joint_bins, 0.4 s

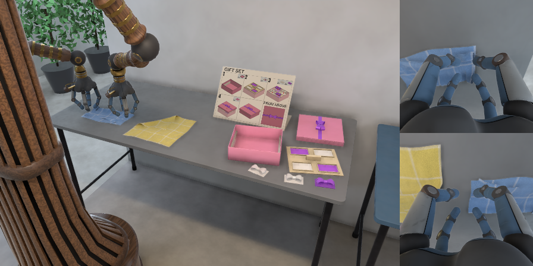R joints 29 35 -102 77 36 -72 15, 520 7 67, 0 0 -100, 67 74 1, 54, tips 0 -37 179, 37 0 179, 0 37 179, -37 0 179. L joints 69 40 -119 85 37 -68 -12, 514 265 55, 0 1 -100, -60 80 0, 47, tips 0 34 179, 31 0 179, 0 -32 179, -33 0 179. Torso joints 681. Base. Camera -677 -1068 858, 76 39 -52, 45 -89 -3

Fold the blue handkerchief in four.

171 141 107 159 134 117 118 71 128 128 128 128 128 128 128 128 128 128 128 128 112 143 126 129 144 133 81 73 128 128 128 128 128 128 128 127 128 127 128 128 128 128 128 128
